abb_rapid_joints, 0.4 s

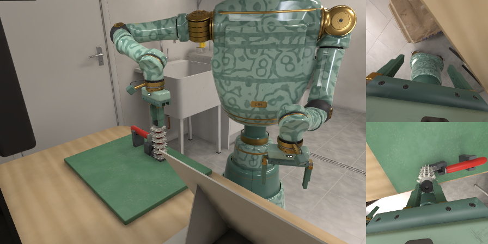R joints 74 83 -89 132 103 -92 -65, 314 -351 168, 0 0 -100, -61 -79 0, 29. L joints 19 -4 -26 94 56 -139 80, 403 81 30, 0 0 -100, 0 -100 0, 110. Torso joints 389. Camera 1134 -52 538, -89 -22 -40, -23 97 -4
T_ROB_R: MoveAbsJ [74.4,83.0,-89.0,131.6,102.6,-92.3,-64.8], vmax, fine, tool0;
T_ROB_R: g_MoveTo 29.0;
T_ROB_L: MoveAbsJ [18.8,-4.0,-25.8,94.2,56.2,-139.3,80.3], vmax, fine, tool0;
T_ROB_L: g_MoveTo 110.0;
Set_torso [389.2];

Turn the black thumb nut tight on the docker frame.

T_ROB_R: MoveAbsJ [79.6,83.0,-94.5,131.6,102.6,-91.9,-12.9], vmax, fine, tool0;
T_ROB_R: g_MoveTo 23.1;
T_ROB_L: MoveAbsJ [18.8,-4.1,-25.8,94.3,56.2,-139.6,80.4], vmax, fine, tool0;
